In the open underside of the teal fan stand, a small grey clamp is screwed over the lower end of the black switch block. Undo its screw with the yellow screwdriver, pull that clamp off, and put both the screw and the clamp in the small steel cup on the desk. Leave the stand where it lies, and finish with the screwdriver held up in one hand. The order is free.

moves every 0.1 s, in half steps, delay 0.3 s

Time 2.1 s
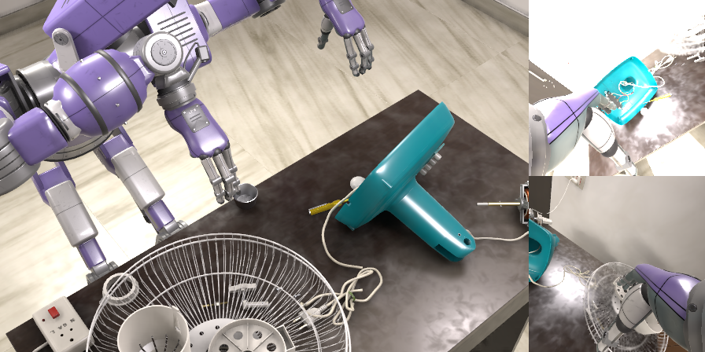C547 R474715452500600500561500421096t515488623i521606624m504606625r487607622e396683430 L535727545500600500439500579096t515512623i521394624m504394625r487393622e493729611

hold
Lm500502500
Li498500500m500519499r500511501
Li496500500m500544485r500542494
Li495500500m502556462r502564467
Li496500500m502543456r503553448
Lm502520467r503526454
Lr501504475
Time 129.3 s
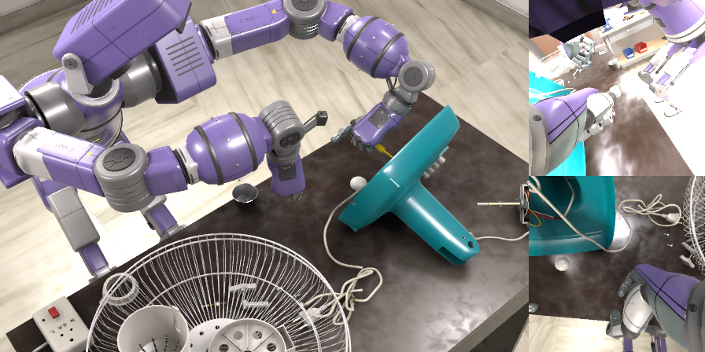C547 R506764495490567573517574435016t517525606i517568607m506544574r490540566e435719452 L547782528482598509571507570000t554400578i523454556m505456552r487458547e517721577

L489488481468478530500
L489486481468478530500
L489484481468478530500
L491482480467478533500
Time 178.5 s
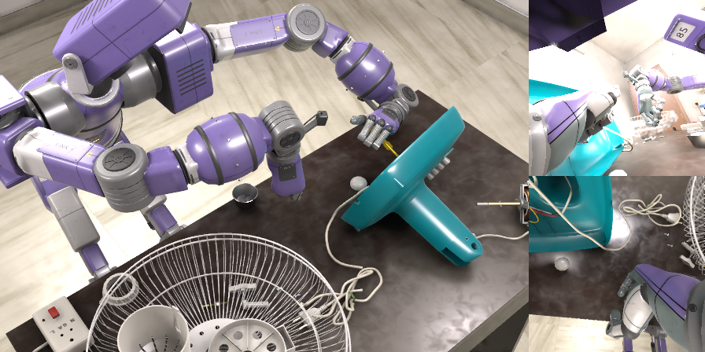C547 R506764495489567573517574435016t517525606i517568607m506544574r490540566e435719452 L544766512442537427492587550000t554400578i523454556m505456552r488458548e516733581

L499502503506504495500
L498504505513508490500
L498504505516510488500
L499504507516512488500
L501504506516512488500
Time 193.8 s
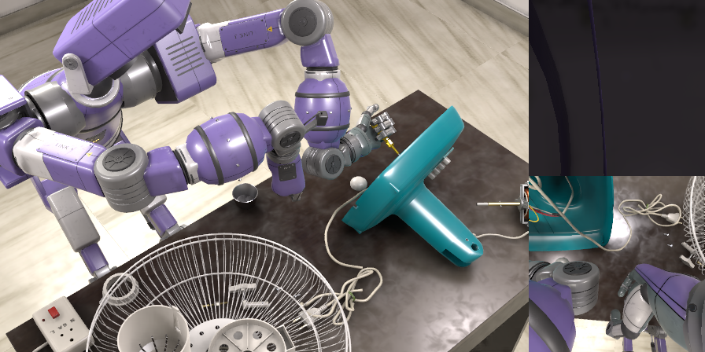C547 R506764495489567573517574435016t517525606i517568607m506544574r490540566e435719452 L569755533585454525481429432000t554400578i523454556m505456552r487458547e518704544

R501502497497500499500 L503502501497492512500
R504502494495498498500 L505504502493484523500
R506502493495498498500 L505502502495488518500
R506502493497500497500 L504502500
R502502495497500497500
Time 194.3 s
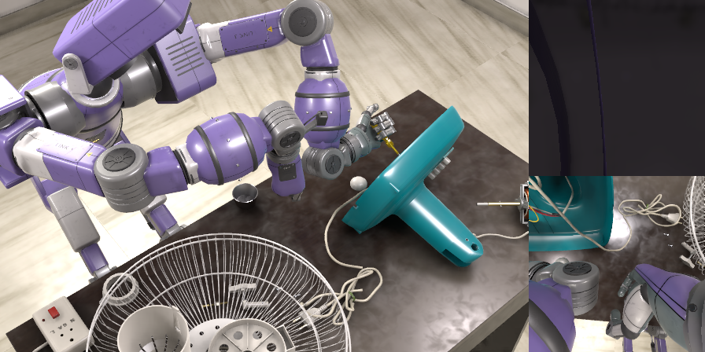C547 R507764495490568573518573434016t517525606i517568607m506544574r490540566e435719453 L570756533586459529488427432000t554400578i523454556m505456552r487458547e518703545

hold
hold
hold
L500500500498500501500
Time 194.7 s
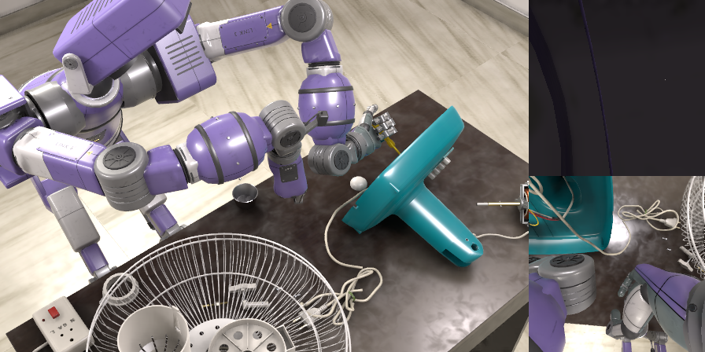C547 R507764494490570570519571432016t517525606i517568607m506544574r490540566e435719453 L570757534587464533495426433000t554400578i523454556m505456552r487458547e518703545

L500498500497498503500
L502500499497498503500
L502502499496498502500
L500504500495498504500
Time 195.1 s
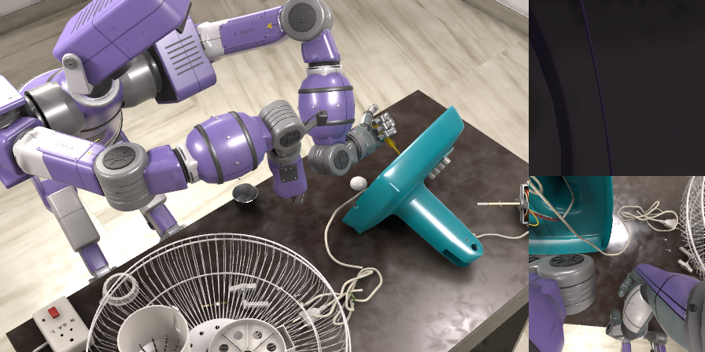C547 R507764494490570570519571432016t517525606i517568607m506544574r490540566e435719453 L570756534588465534496425434000t554400578i523454556m505456552r487458547e518703545

L501502502495498504500
L501502502495498504500
hold
L502502499498498501500
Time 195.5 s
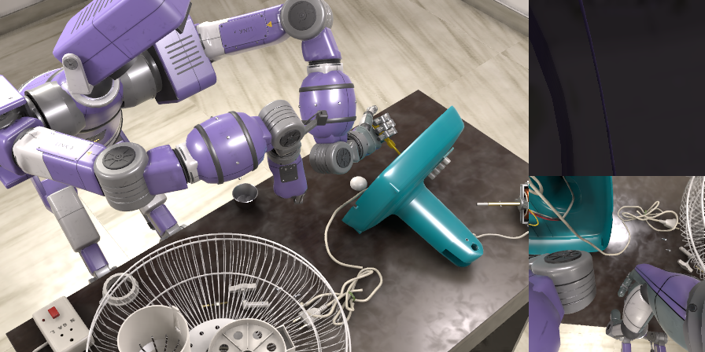C547 R507764494490570570519571432016t517525606i517568607m506544574r490540566e435719453 L571757534588469536499423436000t554400578i523454556m505456552r487458547e518702546

hold
hold
hold
L501504502493496508500
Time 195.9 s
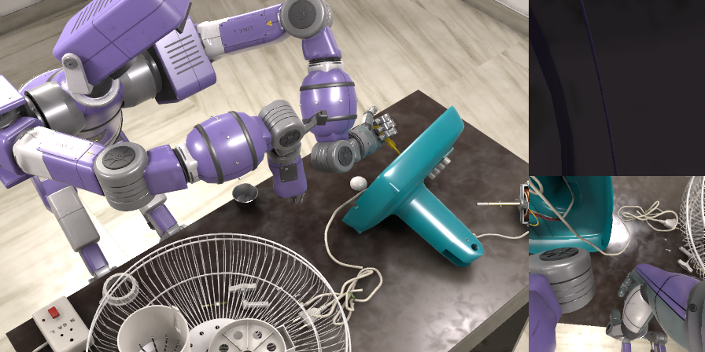C547 R507764494490570570519571432016t517525606i517568607m506544574r490540566e435719453 L571758534588470537500422437000t554400578i523454556m505456552r487458547e518703547

L502510504484490518500
L502516508475484527500
L498520510469478534500
L495522509466476536500
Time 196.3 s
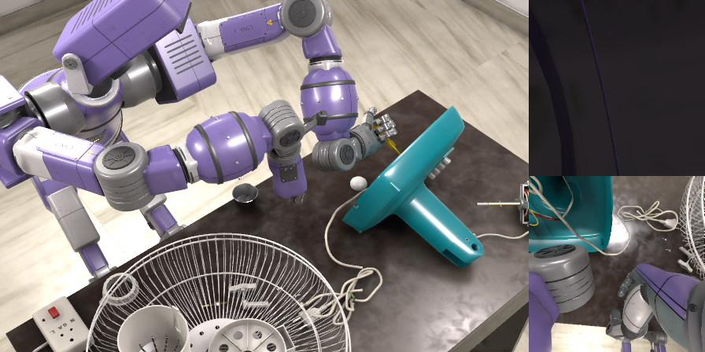C547 R507764494490570570519571432016t517525606i517568607m506544574r490540566e435719453 L571759535588481543510418443000t554400578i523454556m505456552r487458547e518702549

L493522508466478536500
L492522506464478537500
L489522505464476537500
L488522503464478537500
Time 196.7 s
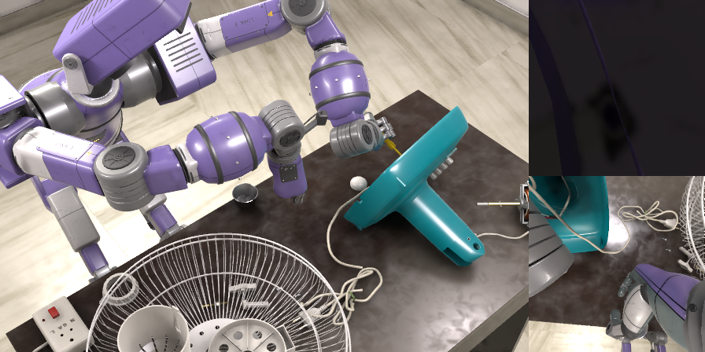C547 R507764494490570570519571432016t517525606i517568607m506544574r490540566e435719453 L569766537580516558540414469000t554400578i523454556m505456552r487458547e518703556

L487522501463478535500
L486522498463478535500
L485520496463480535500
L484520494461478534500
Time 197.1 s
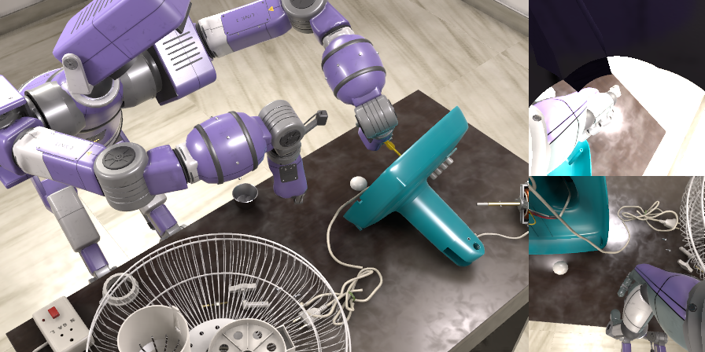C547 R507764494490570570519571432016t517525606i517568607m506544574r490540566e435719453 L566772538561551561564423500000t554400578i523454556m505456552r487458547e518706563

L481518493461478534500
L482516491461478534500
L482514489461480536500
L481512487461480536500
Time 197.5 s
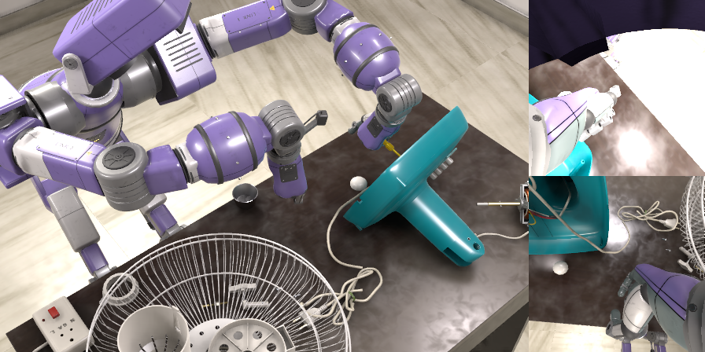C547 R507764494490570570519571432016t517525606i517568607m506544574r490540566e435719453 L561777536535579551578446530000t554400578i523454556m505456552r487458547e518711568

L480510485461478534500
L480508485461478534500
L481506482461478536500
L481502482463478535500
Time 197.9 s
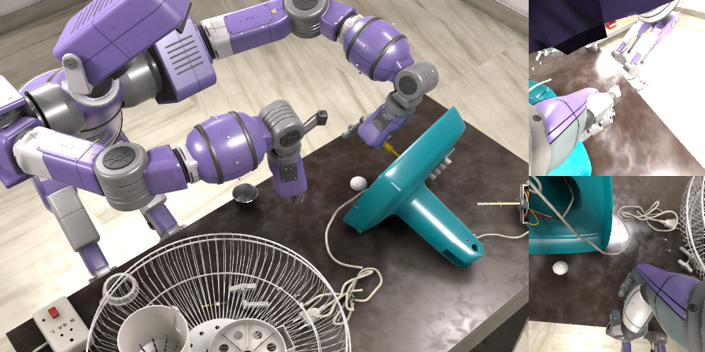C547 R507764494490570570519571432016t517525606i517568607m506544574r490540566e435719453 L556780532506596529581478554000t554400578i523454556m505456552r487458547e519716571

L482496480464476537500
L482492480464476537500
L484490479462476537500
L485488478463476539500
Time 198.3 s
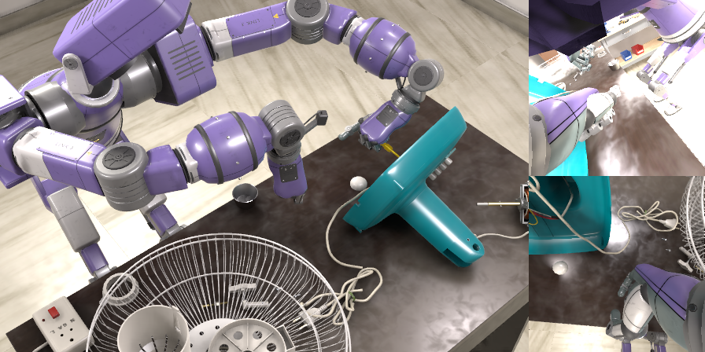C547 R507764494490570570519571432016t517525606i517568607m506544574r490540566e435719453 L551780527478597502572515568000t554400578i523454556m505456552r487458547e519721572

L487484477465474538500
L488482479466474536500
L491482480464474537500
L493480481464474537500
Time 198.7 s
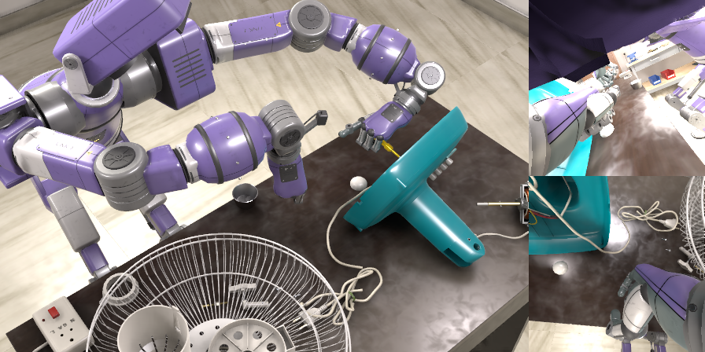C547 R507764494490570570519571432016t517525606i517568607m506544574r490540566e435719453 L547777522456587476554546571000t554400578i523454556m505456552r488458548e520727572

L495476480466472536500
L498472481467472537500
L501472482469472538500
L502476486475476531500
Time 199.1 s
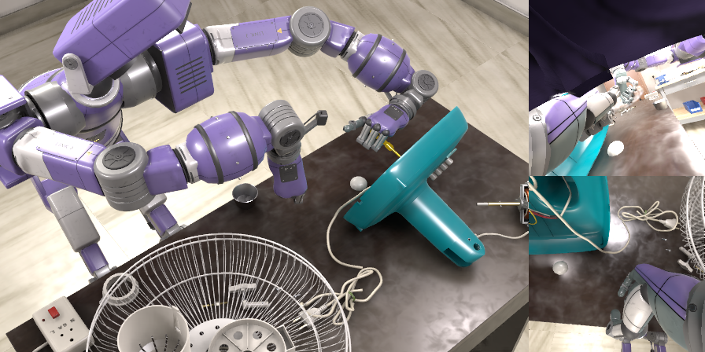C547 R507764494490570570519571432016t517525606i517568607m506544574r490540566e435719453 L545771516442560445520576561000t554400578i523454556m505456552r488458548e519732575

L502482490481482522500
L502490495490490511500
hold
hold
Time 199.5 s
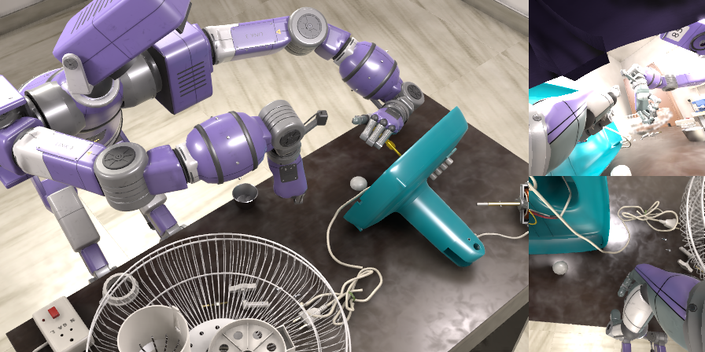C547 R507764494490570570519571432016t517525606i517568607m506544574r490540566e435719453 L545766512441537428495587550000t554400578i523454556m505456552r488458548e517734579

hold
L499502503506504495500
L498504505513510490500
L499504507516512488500
L499504507516512488500
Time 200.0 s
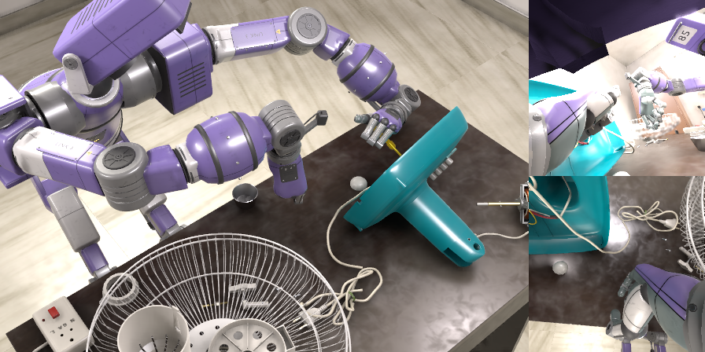C547 R507764494490570570519571432016t517525606i517568607m506544574r490540566e435719453 L545766512441537428494587549000t554400578i523454556m505456552r488458548e517734579

L499502507516512488500
L498502505515512489500
L498500505509508491500
L494496507
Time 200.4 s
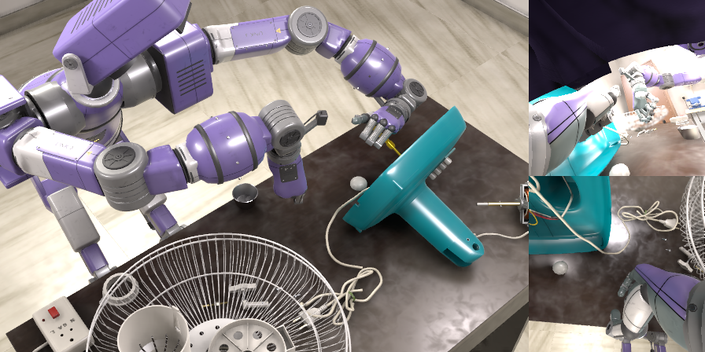C547 R507764494490570570519571432016t517525606i517568607m506544574r490540566e435719453 L545768514438551440507580560000t554400578i523454556m505456552r488458548e518732577

L492494510503502497500
L492500510506506493500
L497512517518518476500
L503524525530530460500
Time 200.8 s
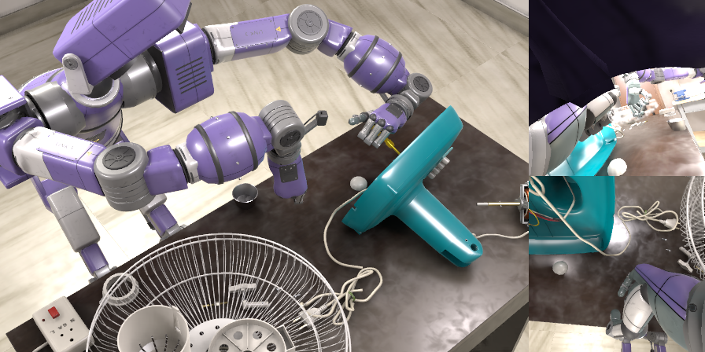C547 R507764494490570570519571432016t517525606i517568607m506544574r490540566e435719453 L544767516438556445512576563000t554400578i523454556m505456552r487458547e517731578

L511534533546542441500
L518538540557550427500
L528530542562552420500e497456497
L535522541566552419500
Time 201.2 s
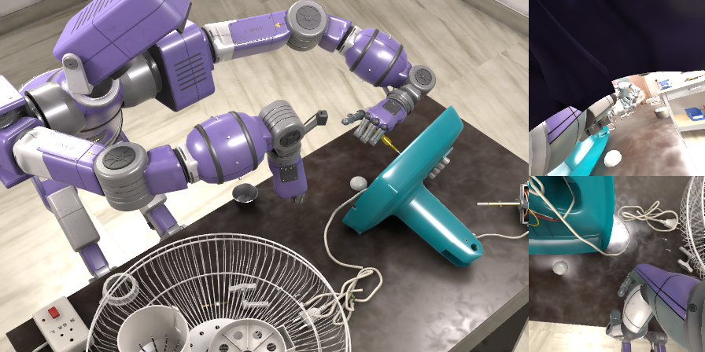C547 R507764494490570570519571432016t517525606i517568607m506544574r490540566e435719453 L544772521445576465538560570000t554400578i523454556m505456552r487458547e519727575

L539506537570548423500
L542488533575546424500
L540474524575544428500
L539466517579546428500e499452461
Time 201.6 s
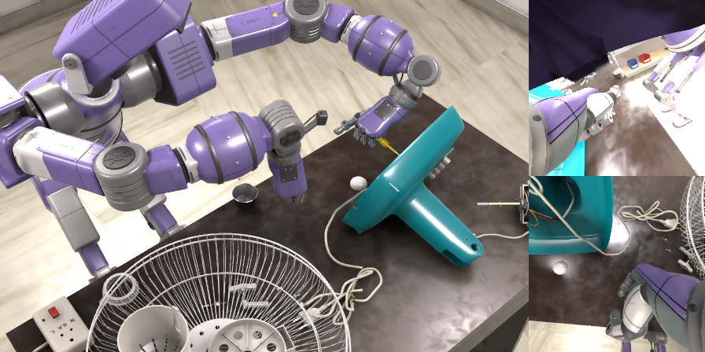C547 R507764494490570570519571432016t517525606i517568607m506544574r490540566e435719453 L552779532494598520580493560000t554400578i523454556m505456552r487458547e518717574

L534462511577544429500e501458453
L530458504575546430500e499458445
L525456493575546430500e499462432
L522456485574546431500e501474420
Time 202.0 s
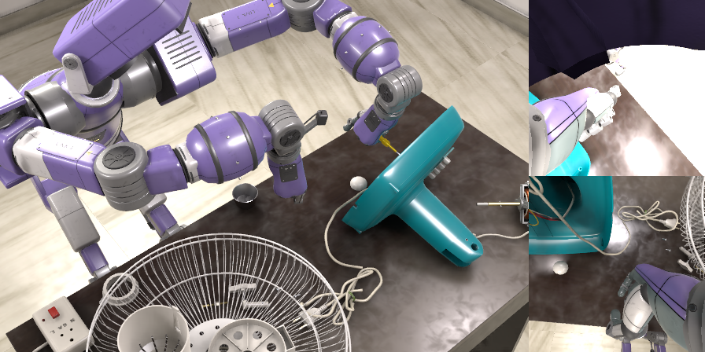C547 R507764494490570570519571432016t517525606i517568607m506544574r490540566e435718453 L563772539553561558570430510000t554400578i523454556m505456552r487458547e518707567

L515462480565544437500
L508468479555538448500
L502478481540526464500
L500488487527518477500
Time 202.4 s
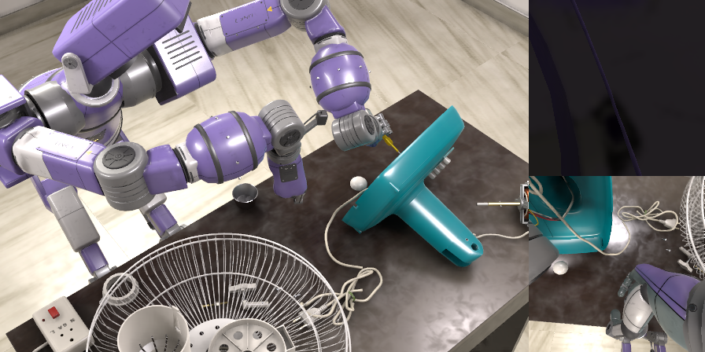C547 R507764494490570570519571432016t517525606i517568607m506544574r490540566e435719453 L570758536588485545515418445000t554400578i523454556m505456552r487458547e517701552

L499494494514510487500
L499498498
hold
hold
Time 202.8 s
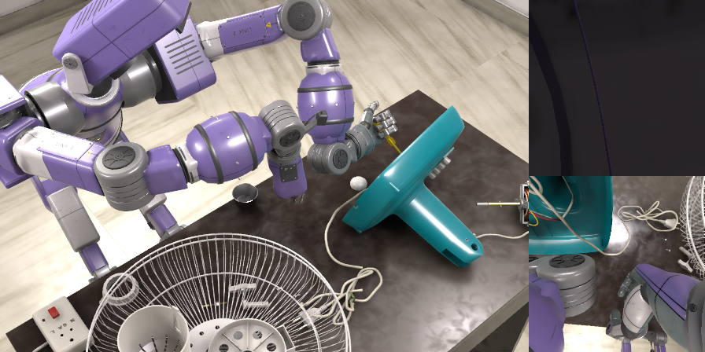C547 R507764494490570570519571432016t517525606i517568607m506544574r490540566e435718453 L571754532588460526490431428000t554400578i523454556m505456552r487458547e517702543

L500502500
L503504501
hold
L502502499
hold
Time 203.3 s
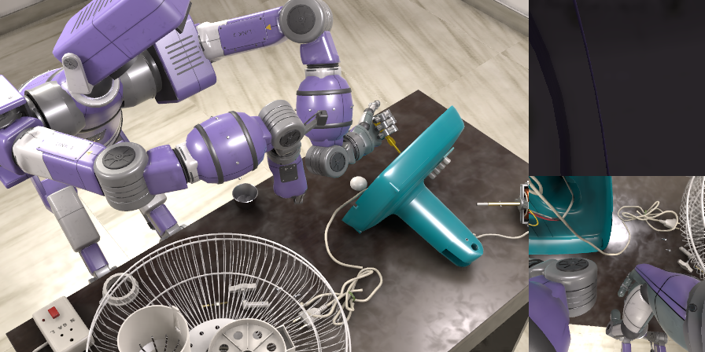C547 R507764494490570570519571432016t517525606i517568607m506544574r490540566e435718453 L571754532588459526489431428000t554400578i523454556m505456552r487458547e517702543

hold
L501502502497498503500
L501504502494496505500
L502504504492496506500
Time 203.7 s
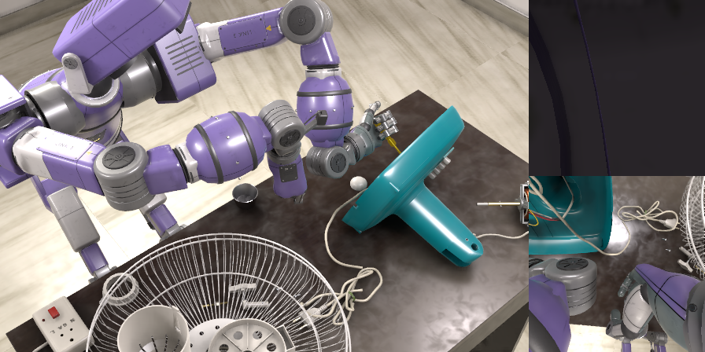C547 R507764494490570570519571432016t517525606i517568607m506544574r490540566e435718453 L571754532588460526490431428000t554400578i523454556m505456552r487458547e517702543

L503504503494496505500
L502502499498498501500
L500498496506502495500
L500496496509506491500
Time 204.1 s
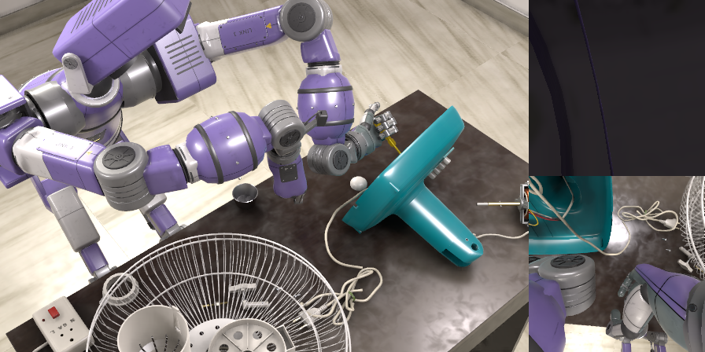C547 R507764494490570570519571432016t517525606i517568607m506544574r490540566e435718453 L571755533589465530495428431000t554400578i523454556m505456552r487458547e517702545

L500496496509504491500
L501498497503500497500
L502500499497498503500
L501502502494496505500
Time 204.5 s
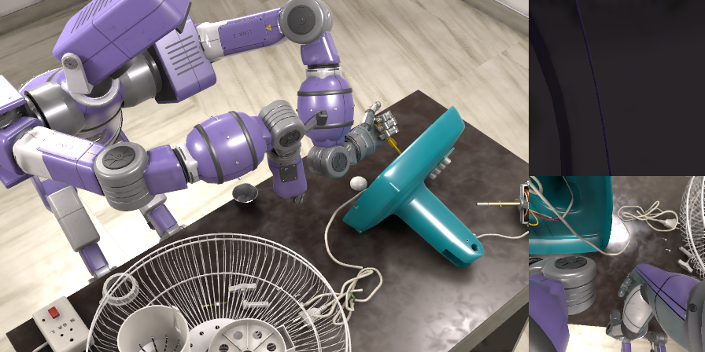C547 R507764494490570570519571432016t517525606i517568607m506544574r490540566e435718453 L571754532587459525489432427000t554400578i523454556m505456552r487458547e517703543

L501502502494496505500
L501502502
hold
hold
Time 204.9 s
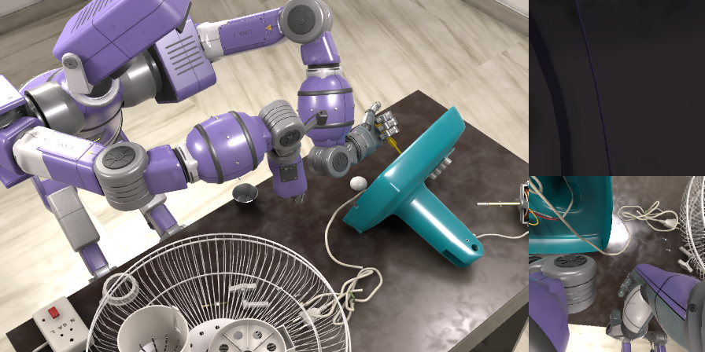C547 R507764494490570570519571432016t517525606i517568607m506544574r490540566e435718453 L571755532588463529493429430000t554400578i523454556m505456552r487458547e517702544

L500500500503502497500
L501496497506504495500
L500496496508504494500
L498496496508504494500
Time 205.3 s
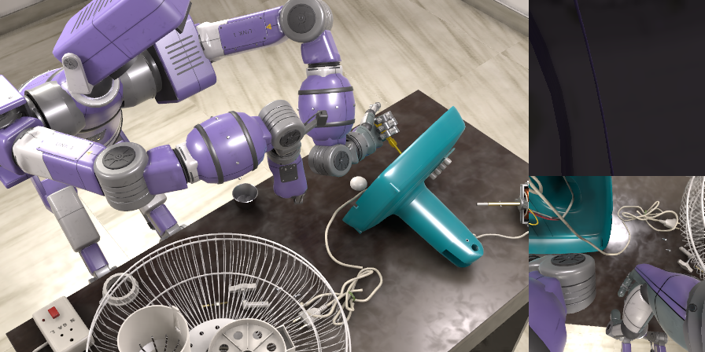C547 R507764494490570570519571432016t517525606i517568607m506544574r490540566e435718453 L571755532588461528491430429000t554400578i523454556m505456552r487458547e517702544

L500498500503502497500
L501502502496498502500
L501502502498498501500
L500500500504502498500
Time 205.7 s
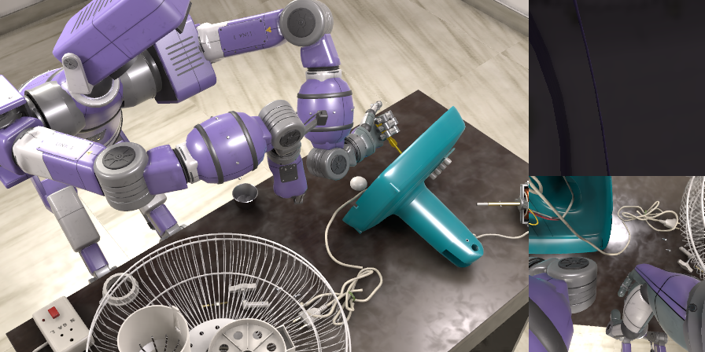C547 R507764494490570570519571432016t517525606i517568607m506544574r490540566e435718453 L571754532587458525488433427000t554400578i523454556m505456552r487458547e517703542

L500500500502500499500
L501502502497498503500
hold
hold
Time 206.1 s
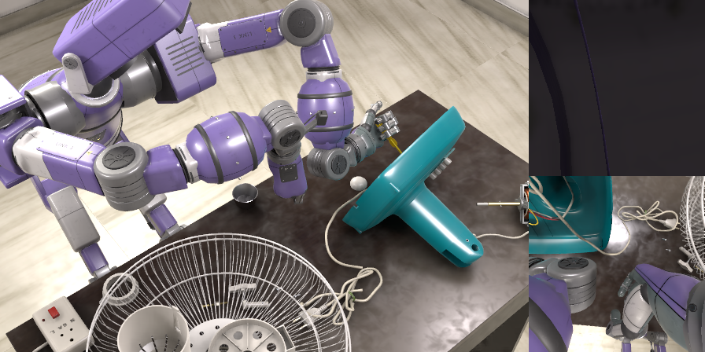C547 R507764494490570570519571432016t517525606i517568607m506544574r490540566e435718453 L571754532587458525488433427000t554400578i523454556m505456552r487458547e517703542

hold
L502506504493494508500
L502512508483488517500
L501518513472482526500
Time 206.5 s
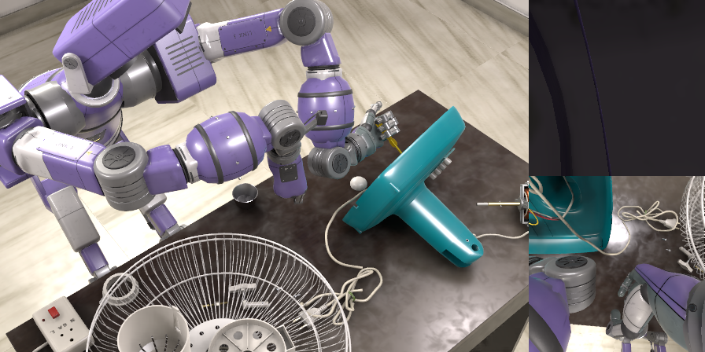C547 R507764494490570570519571432016t517525606i517568607m506544574r490540566e435718453 L572755532588460526490431428000t554400578i523454556m505456552r487458547e517703542

L500524513466478531500
L498526514461476536500
L495526513462476537500
L493526510462476537500
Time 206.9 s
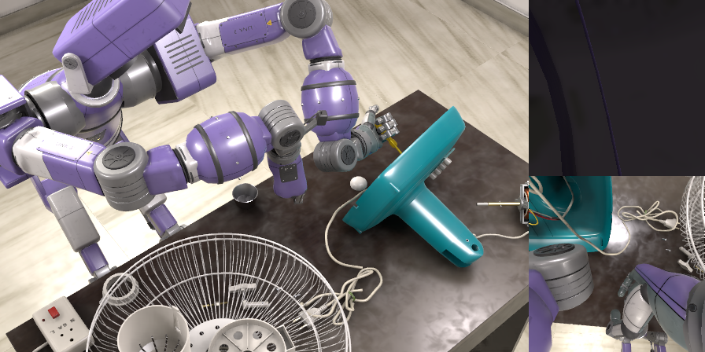C547 R507764494490570570519571432016t517525606i517568607m506544574r490540566e435718453 L572760535588485545514418445000t554400578i523454556m505456552r487458547e518702549

L490524507464476537500
L488524503462476537500
L487524501462476537500
L487522500461476536500
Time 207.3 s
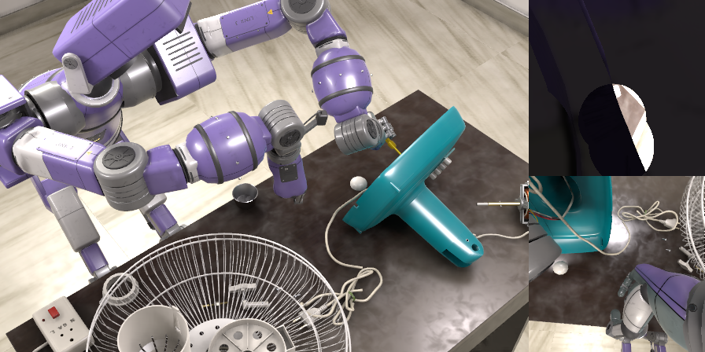C547 R507764494490570570519571432016t517525606i517568607m506544574r490540566e435718453 L569767538578523559545415474000t554400578i523454556m505456552r487458547e518704558

L487522500461476536500
L485522496461476536500e502528528
L482522495460476536500
L481520493460476536500
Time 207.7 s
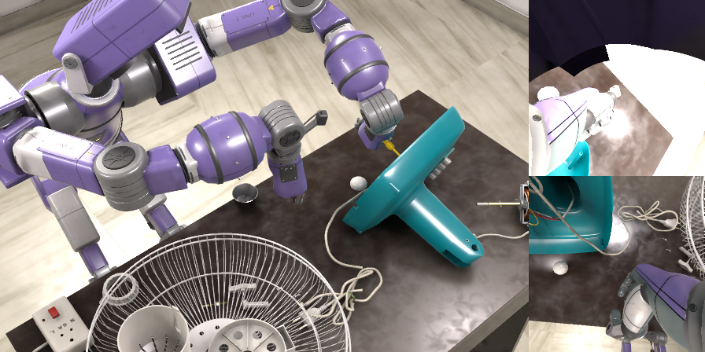C547 R507764494490570570519571432016t517525606i517568607m506544574r490540566e435718453 L566772538559554560566425503000t554400578i523454556m505456552r487458547e518707565

L482516491461478536500
L481514487461478536500
L480514485460476536500
L479510483460476536500
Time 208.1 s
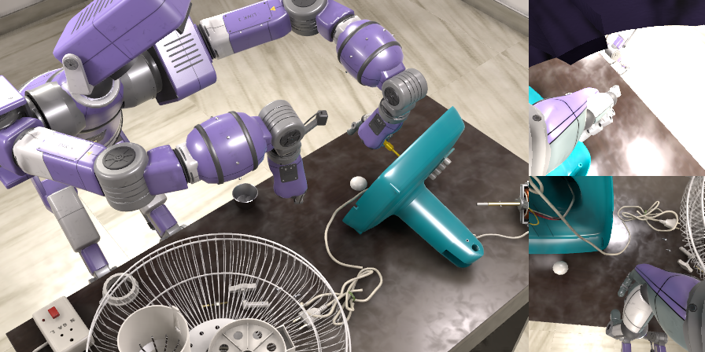C547 R507764494490570570519571432016t517525606i517568607m506544574r490540566e435719453 L560778536528585545581454537000t554400578i523454556m505456552r488458547e518713569

L481506482459476535500
L480502481460476536500
L480500481460476538500
L482496480460474538500
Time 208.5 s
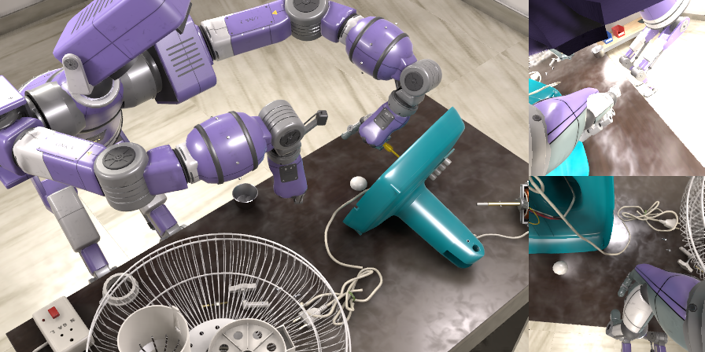C547 R507764494490570570519571432016t517525606i517568607m506544574r490540566e435719453 L555781531501597524581485557000t554400578i523454556m505456552r488458548e519718571

L482490480462474537500
L484488479463474539500
L485486478461474540500
L488484479463474539500
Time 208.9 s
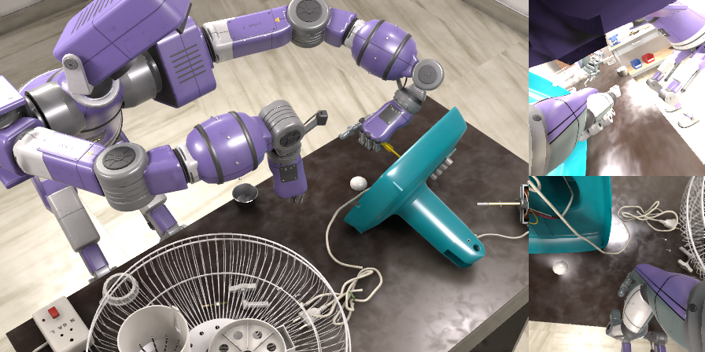C547 R507764494490570570519571432016t517525606i517568607m506544574r490540566e435719453 L550780526472596495568524570000t554400578i523454556m505456552r488458548e519723572

L488480479463472539500
L490478478463472539500
L494476478463472539500
L497474479466470540500
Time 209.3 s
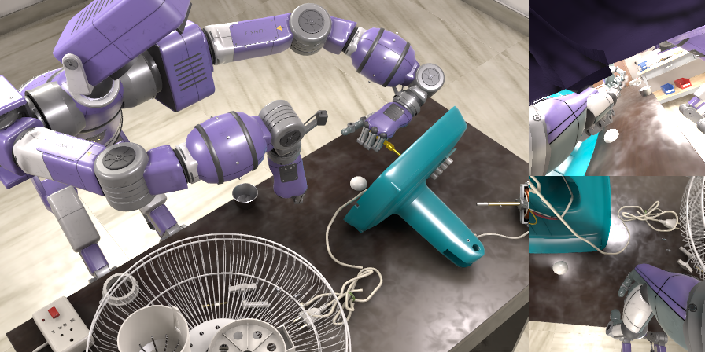C547 R507764494490570570519571432016t517525606i517568607m506544574r490540566e435719453 L547776520450578464542559569000t554400578i523454556m505456552r488458548e519729573

L500472480468470539500
L501476484473474532500
L502482490480480524500
L502490495491490513500
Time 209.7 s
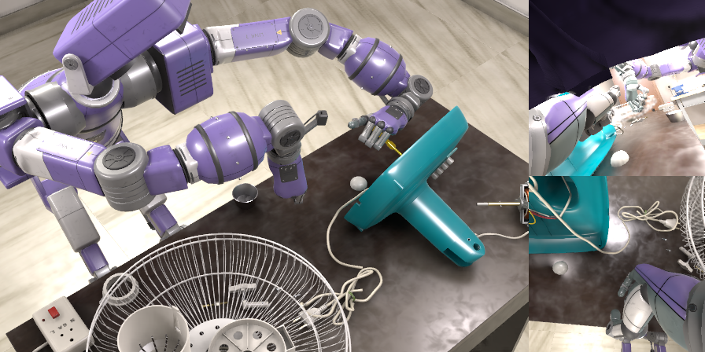C547 R507764494490570570519571432016t517525606i517568607m506544574r490540566e435719453 L545769514441550437508582557000t554400578i523454556m505456552r488458548e518734577

hold
hold
hold
L500502504506504495500
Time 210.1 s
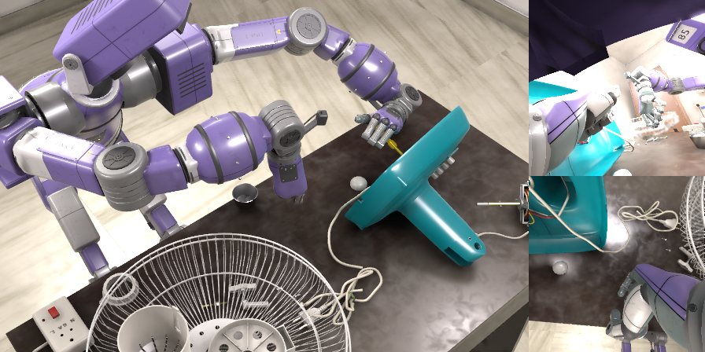C547 R507764494490570570519571432016t517525606i517568607m506544574r490540566e435719453 L546766513441538428494586550000t554400578i523454556m505456552r488458548e517734579

L499504507515512489500
L499504507519514484500
L500504509519514484500
L501504511520516486500
L500504509518514487500
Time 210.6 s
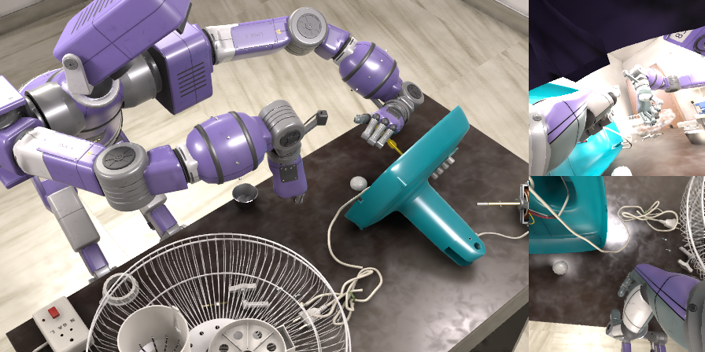C547 R507764494490570570519571432016t517525606i517568607m506544574r490540566e435719453 L545767514440545434502583556000t554400578i523454556m505456552r488458548e518733578

L497500508512508492500
L494496507505504496500
L493498508500504496500
L492502512502506490500
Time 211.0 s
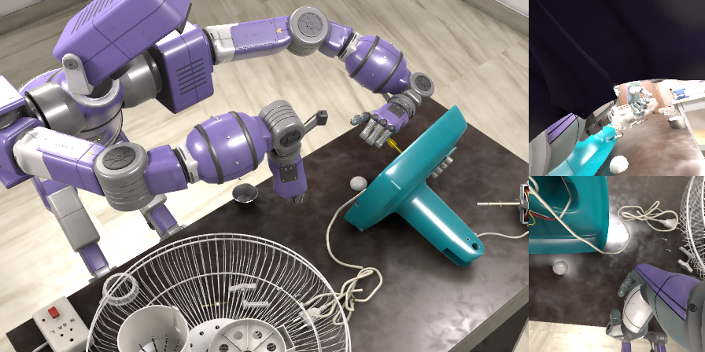C547 R507764494490570570519571432016t517525606i517568607m506544574r490540566e435719453 L545768516439560448516574566000t554400578i523454556m505456552r487458547e518731576

L496520520511516471500
L503536525522528452500
L512536525533534447500
L518530525540534448500
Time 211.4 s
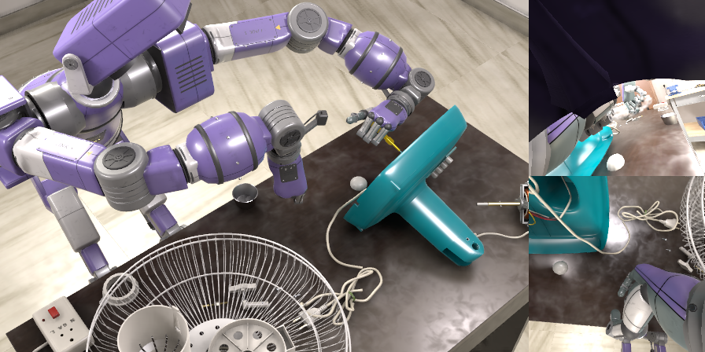C547 R507764494490570570519571432016t517525606i517568607m506544574r490540566e435719453 L544769519441565452523571567000t554400578i523454556m505456552r487458547e518730577

L519518518536526459500
L518512509527518472500
L511506506513510485500
hold
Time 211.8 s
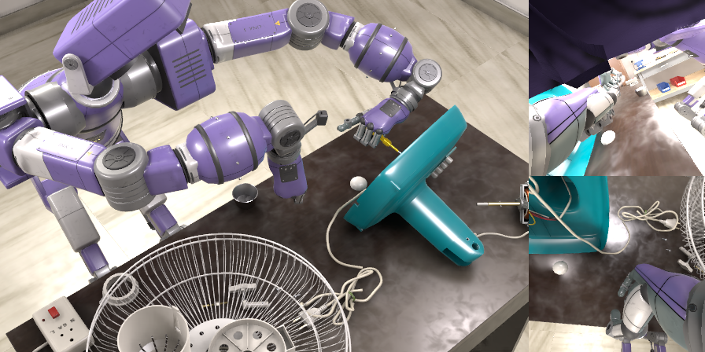C547 R507764494490570570519571432016t517525606i517568607m506544574r490540566e435719453 L547777525462591482560539570000t554400578i523454556m505456552r487458547e519724574

hold
hold
L505502506514508487500
L510504517529518471500
